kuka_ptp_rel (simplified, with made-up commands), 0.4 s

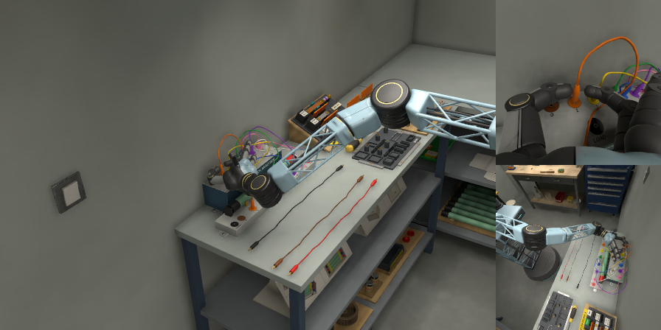R joints 17 88 58 72 14 -74 19, 1082 53 127, 89 -44 -16, -42 -90 15, 19, tips 0 -22 158, 30 124 158, 0 20 160, -30 124 158. Torso joints 604. Base. Camera 141 1331 1099, 46 -71 -52, -86 -51 -7

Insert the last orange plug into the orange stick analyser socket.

PTP_REL {A1 -0.26, A2 -0.50, A3 1.15, A4 -0.77, A5 3.67, A6 0.10, A7 -2.51}
GRIP(18.4)
SET_ring({ring_x 0.0, ring_y -1.1, ring_z 0.7})
